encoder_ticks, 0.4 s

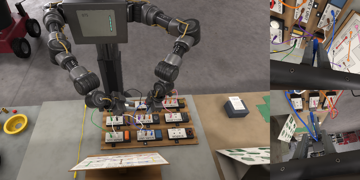R joints 91 -14 -105 33 -39 52 57, 616 191 331, -21 76 -62, -96 -27 0, 30. L joints 101 38 -117 85 -56 19 59, 599 279 247, 5 -28 -96, 99 15 1, 11. Torso joints 906. Base. Camera 1059 180 1032, -61 3 -79, 5 100 0
3083,1894,855,2427,1599,2639,2699,30,3201,2482,718,3017,1411,2266,2720,11,906,0,0,2048

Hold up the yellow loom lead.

3163,2055,834,2719,1544,2520,2554,44,3183,2591,708,2894,1467,2319,2724,0,904,0,0,2048
